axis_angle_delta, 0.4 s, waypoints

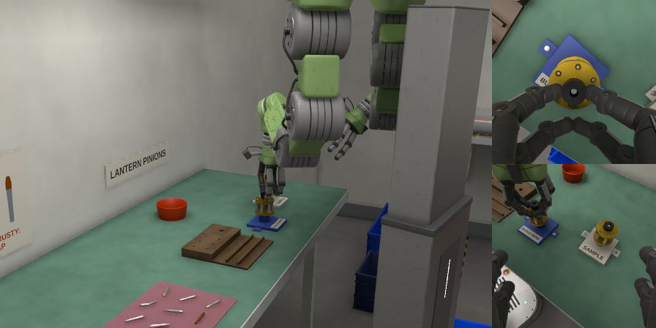R 321 -318 1017, 51 53 -68, 76 -64 8, 126, tips 18 -74 147, 18 74 147, -18 74 147, -18 -74 147. L 382 -104 899, 0 0 -100, 80 -60 0, 19, tips 18 17 147, 18 -18 147, -18 -7 143, -18 5 143. Base. Camera -466 1146 1407, 58 -77 -27, -79 -61 2

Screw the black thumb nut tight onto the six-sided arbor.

right position: 0.0 0.0 0.0; rotation: -0.91 -0.40 -0.04 0.1
left position: -0.7 1.0 0.0; rotation: 0.00 0.00 -1.00 41.0; gripper: 2.0; thumb: 0.0 0.1 0.0; index: 0.0 -0.1 0.0; middle: 0.0 -0.1 0.0; ring: 0.0 0.1 0.0
base: 0.0 -0.1 0.0
